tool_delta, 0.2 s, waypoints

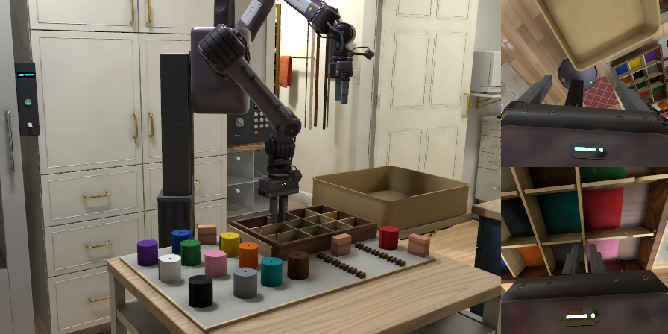R 83 466 1498, 0 100 0, -83 0 -56, 17. L 301 150 1818, 0 100 0, 2 0 -100, 110. Base. Camera 523, 0 21 98, 100 -1 0

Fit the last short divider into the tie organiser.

R497505473500500500500 L500500499500500500500 B500500500
